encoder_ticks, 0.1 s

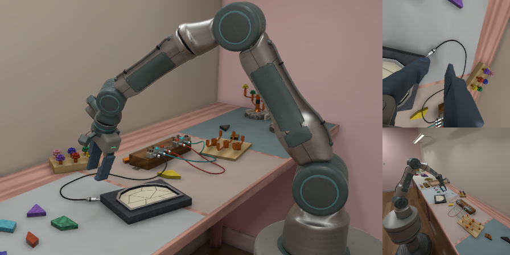R joints -12 26 101 -21 32 137, 657 88 100, 40 -11 -91, 86 -30 41, 36. Torso joints 101. Base. Camera -200 1020 604, 48 -83 -29, -86 -51 3
1908,2346,3198,1811,2416,3604,36,101,0,0,2048

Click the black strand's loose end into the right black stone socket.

1871,2389,3160,1753,2471,3785,36,101,0,0,2048
